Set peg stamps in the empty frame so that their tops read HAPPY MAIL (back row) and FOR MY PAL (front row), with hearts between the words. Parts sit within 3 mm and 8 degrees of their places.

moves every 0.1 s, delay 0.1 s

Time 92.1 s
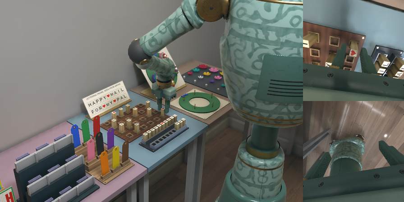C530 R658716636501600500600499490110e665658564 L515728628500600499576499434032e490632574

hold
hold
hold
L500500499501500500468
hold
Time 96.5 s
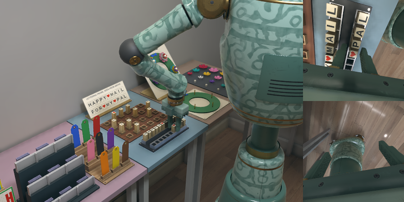C530 R658716636501600500600499490110e665658564 L525727592500600500576500435032e483624559

L498478502
L494480508
L487488517
L480495527
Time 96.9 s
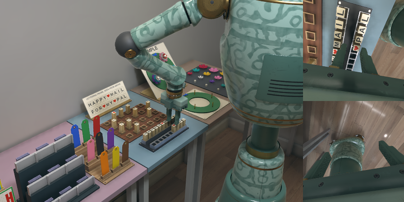C530 R658716636500600500600500490110e665658564 L522719596500600500575500434032e479618561

L474498535
L470499539
L468499541
L469499541
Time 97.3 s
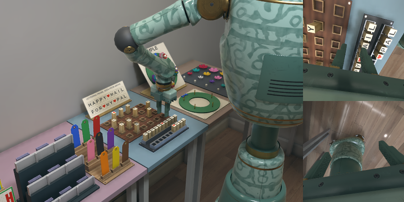C530 R658716636501600500600499490110e665658564 L510719612500600500576500434032e479617567

L472499538
L476502531
L482506523
L489512514
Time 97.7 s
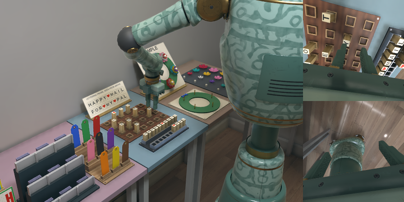C530 R658716636501600500600499490110e665658564 L500720626501600500576499434032e481620572

L495518506
L499519501
L501514500
L500508500
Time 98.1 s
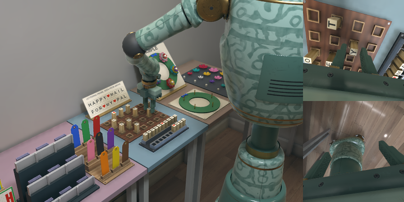C530 R658716636501600500600499490110e665658564 L498728628500600500576499435032e486626574

hold
hold
L501500499
hold
L500500500500500500468
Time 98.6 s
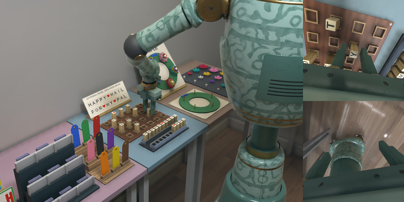C530 R658716636501600500600499490110e665658564 L498729627500600500576500434032e486627574

hold
hold
hold
L501497500
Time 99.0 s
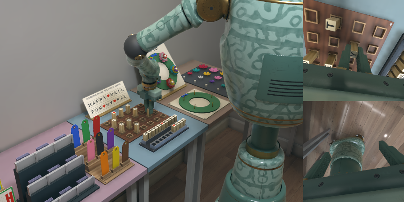C530 R658716636501600500600499490110e665658564 L498729628500600500576500434015e486627574

L501492500
L500483499
L500473498
L503469493
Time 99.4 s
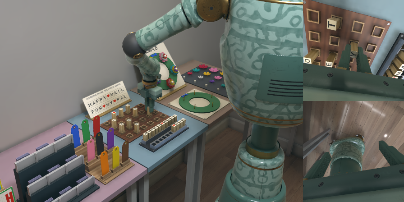C530 R658716636501600500600499490110e665658564 L498723627500600500575500434015e482622573

L508472487
L513481478
L519490469
L523496462
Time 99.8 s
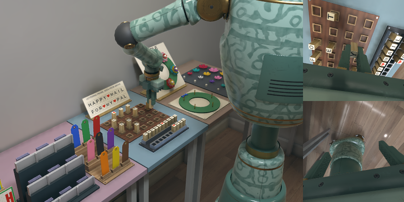C530 R658716636500600500600499490110e665658564 L502713621500600500576500434015e477612570

L525499458e495492486
L525500457
L525500457
L524501460
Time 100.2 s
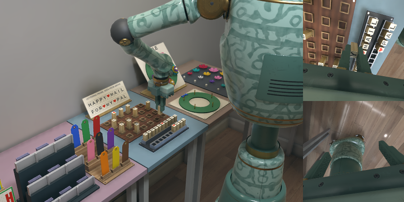C530 R658716636500600500600499490110e665658564 L513713603500600500576500434015e475609564

L521502466
L515504474
L510506483
L506505490
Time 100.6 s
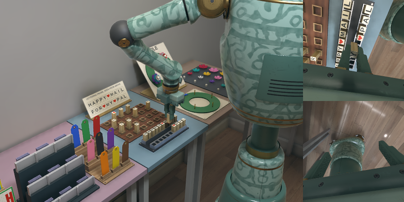C530 R658716636501600500600499490110e665658564 L521714589500600500576500435015e476611560

L502503496
hold
hold
hold
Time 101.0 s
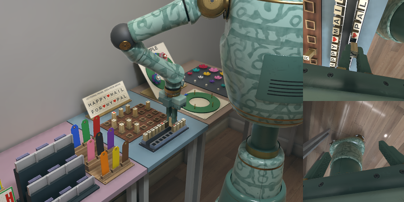C530 R658716636501600500600499490110e665658564 L522715588500600500576500434015e476612560

L500505500
L499511500
L499518500
L500521500
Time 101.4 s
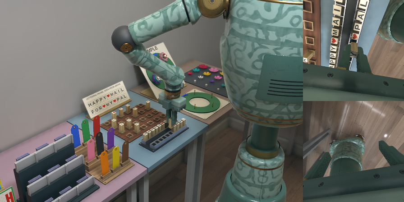C530 R658716636501600500600499490110e665658564 L522720588500600500576500434015e478616559

L501521500
L500517500
L500512500
L500507500
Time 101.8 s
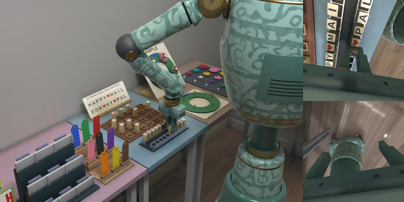C530 R658716636500600500600499490110e665658564 L522727588500600500576500435015e481621557

L500503500
hold
hold
L500500500500500500517
hold
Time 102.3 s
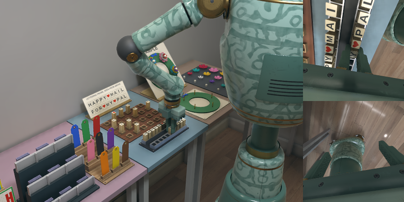C530 R658716636500600500600499490110e665658564 L522728588500600500576500435015e481622557

hold
hold
L500496500
L500491500
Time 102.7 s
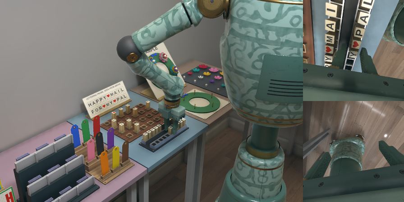C530 R658716636501600500600499490110e665658564 L522728588500600500576500434032e481622557

L499485500500501500500
L497479500500504500500
L490480501500511500500
L481488502500521500500
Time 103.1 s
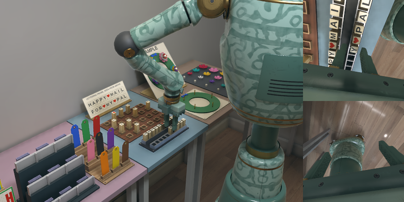C530 R658716636501600500600499490110e665658564 L521721588500600500572500431032e477615559

L470495503500529500500
L459498504500535500500
L452499505500538500500
L449499505499539500500
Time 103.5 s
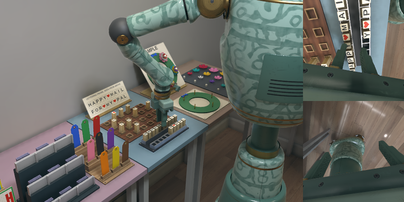C530 R658716636500600500600499490110e665658564 L506719590500600500535500406032e473604564

L449499506500538500500
L449500506500539500500
L450500505500539500500
L454499505500539500500
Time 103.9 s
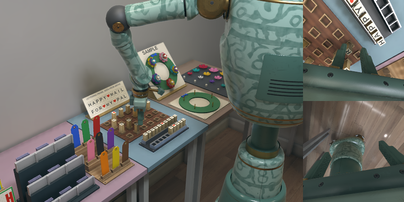C530 R658716636500600500600500490110e665658564 L484719592501600500479500402032e472597567

L463502504500535501500
L473506503500528501500
L484513501500518500500
L493519501500509500500
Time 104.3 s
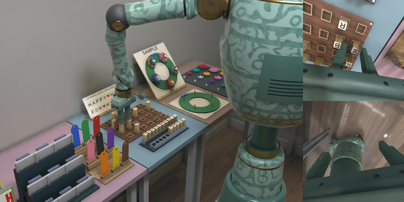C530 R658716636500600500600500490110e665658564 L470721594500600500438500421032e472600567

L498519500
L500514499
L500508500
hold
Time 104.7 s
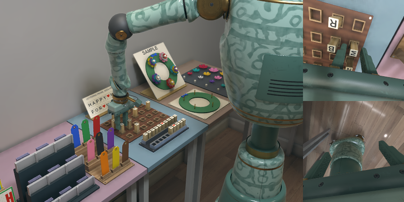C530 R658716636501600500600499490110e665658564 L469728594500600500435500424032e474607566

hold
hold
L501499499500500500468
hold
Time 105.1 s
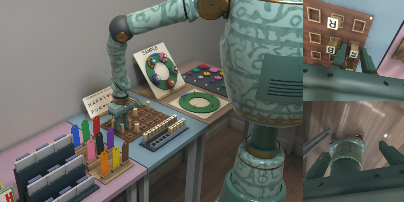C530 R658716636501600500600499490110e665658564 L469728594500600500435500424017e474607566

L500500500
hold
L500497500
L500491500
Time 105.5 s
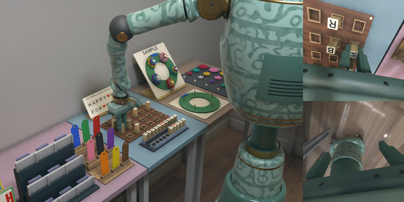C530 R658716636501600500600499490110e665658564 L469728594500600500435500424015e474606566

L501482499500499500500
L503471499500498500500
L509468498500490500500
L518473496500479499500
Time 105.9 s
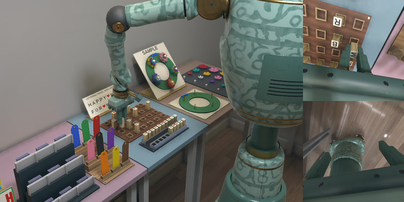C530 R658716636501600500600499490110e665658564 L470718594500600500440500420015e472595568

L528483494500471499500
L536492492500467500500
L542498491500464500500
L547500490500461499500
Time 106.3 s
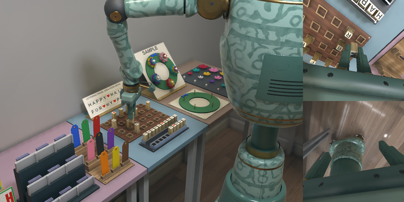C530 R658716636501600500600499490110e665658564 L485713591500600500482500402015e471591568

L551500489500459499500
L552500489500458500500
L550500490500459500500
L544501491500460500500
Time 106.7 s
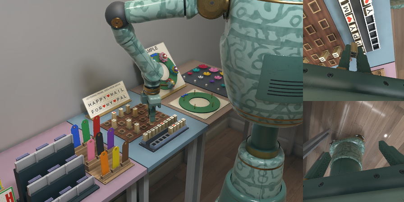C530 R658716636501600500600499490110e665658564 L506713586500600500541500409015e472598566

L536502492500463499500
L525505495500473499500
L515506497500483500500
L506504498500492500500
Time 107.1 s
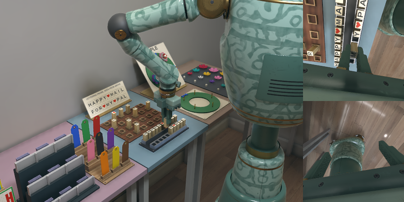C530 R658716636501600500600499490110e665658564 L518715584500600500574500433015e474606563

L501501499
hold
hold
L500505500
L501512501
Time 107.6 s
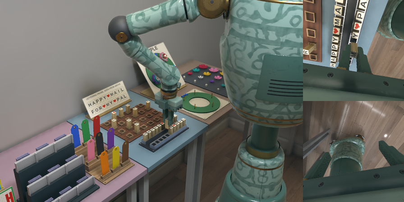C530 R658716636500600500600499490110e665658564 L518715584501600500575499434015e474607563

L501518501
L500521500
L500521500
L500517500500500501500
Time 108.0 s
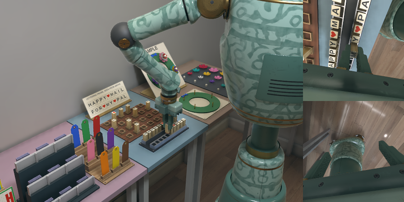C530 R658716636501600500600499490110e665658564 L518724584501600500575499434015e477615561

L500512500
L500507500
L500503500
hold
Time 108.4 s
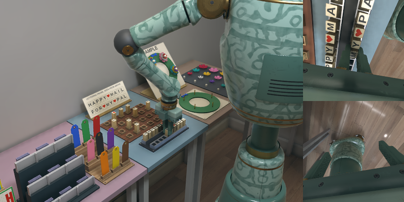C530 R658716636500600500600499490110e665658564 L518728584500600500575500434015e479618561

hold
hold
L500500500500500500517
hold
hold
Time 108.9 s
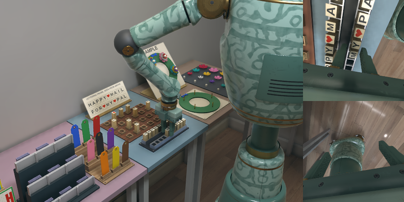C530 R658716636501600500600499490110e665658564 L518728584500600500575500434032e479618561

hold
L500499499
L500494499
L500488500
L498481502500502500500
L494477504500505500500
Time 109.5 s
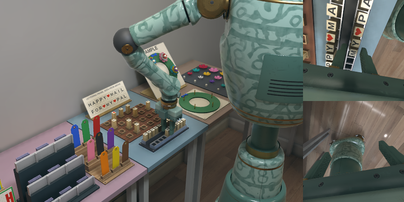C530 R658716636501600500600499490110e665658564 L518725584500600500575500434032e477614561

L485483508500512500500
L476492514500520500500
L465498520500527500500
L458499524500531500500
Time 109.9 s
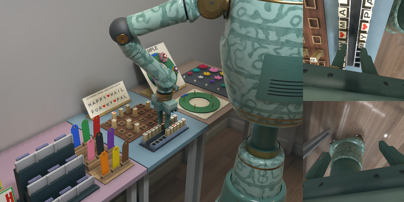C530 R658716636500600500600500490110e665658564 L510719589500600500559500419032e474605565

L454499526500533500500
L453499526500534500500
L453500526500534500500
L453500526500534500500
